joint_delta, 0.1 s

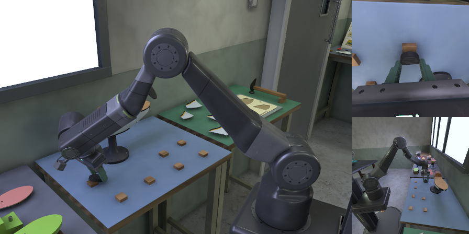R joints -27 57 71 -21 64 137, 624 142 25, 0 -37 -93, 99 -13 5, 41. Torso joints 414. Base. Camera -25 774 647, 45 -79 -42, -86 -50 2

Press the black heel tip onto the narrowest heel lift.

R500501499500500500497 B500500500
